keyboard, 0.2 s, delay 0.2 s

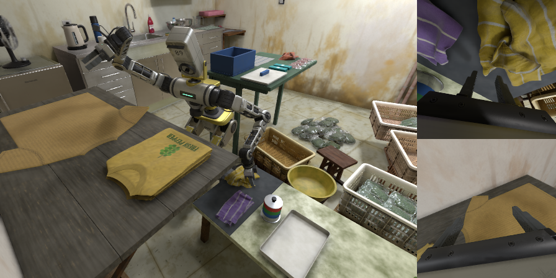R -544 253 978, -75 46 -48, -54 -1 84, 110. L 252 956 939, 28 96 -9, 28 0 96, 40. Base. Camera 1003, -1 56 83, 100 2 0

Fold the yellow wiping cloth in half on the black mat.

L> f10 x6
